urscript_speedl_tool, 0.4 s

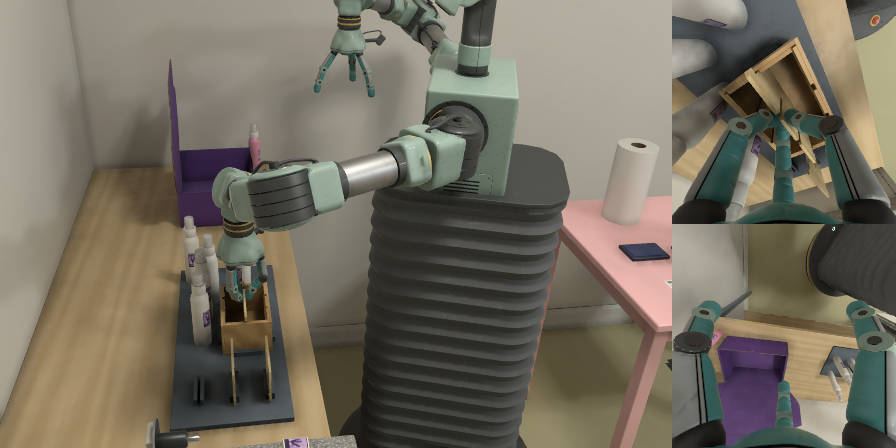R 44 536 1748, 0 100 0, -20 0 -98, 142, tips 0 -82 147, 71 41 147, -71 41 147. L -171 803 1158, 1 100 -1, 99 -1 13, 0, tips 0 9 146, 4 -5 145, -5 -4 146. Base. Camera 905, 1 48 88, 100 -3 0

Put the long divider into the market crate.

speedl(in_tool([0.000, 0.000, 0.000, 0.00, 0.00, 0.00]), a=5) # right
rq_move(0) # right
set_thumb([0.000, 0.000, 0.000]) # right
set_index([0.000, 0.000, 0.000]) # right
set_middle([0.000, 0.000, 0.000]) # right
speedl(in_tool([0.001, 0.001, 0.010, 0.00, 0.00, 0.00]), a=5) # left
rq_move(183) # left
set_thumb([0.000, 0.018, 0.017]) # left
set_index([0.019, -0.012, 0.025]) # left
set_middle([-0.019, -0.011, 0.027]) # left
set_base([0.000, 0.000, 0.000])
